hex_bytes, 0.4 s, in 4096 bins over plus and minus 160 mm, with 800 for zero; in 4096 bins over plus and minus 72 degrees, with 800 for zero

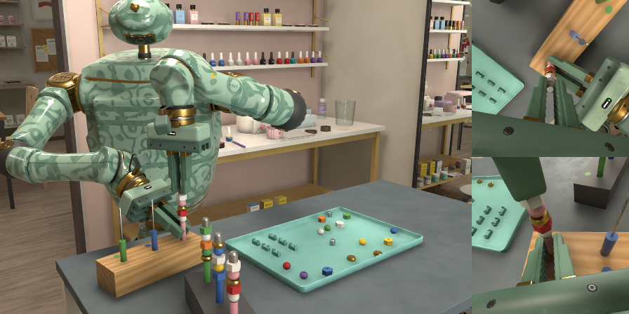R -113 342 830, 73 50 -46, -53 0 -85, 10. L -108 252 826, 1 100 1, -92 0 40, 11. Base. Camera 410, 0 23 97, 100 1 0

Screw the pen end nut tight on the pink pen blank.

800800800800800800EC07F67FF801801802D4FFFF800800800
